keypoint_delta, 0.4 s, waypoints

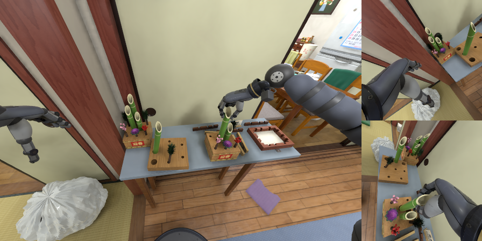R 213 343 415, 0 100 0, -87 0 49, 20, tips 14 29 124, 24 63 125, 6 63 125, -10 43 56, -22 42 50. L -360 269 216, 0 100 0, 5 0 -100, 96, tips 15 12 123, 21 -106 124, 4 -106 125, -13 -107 122, -28 -104 102. Camera 601, 1 67 74, 100 -1 0

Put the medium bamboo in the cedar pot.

R498504500487500507512500493t502518494i499490497m499492497r500500500l500500500 L500500500
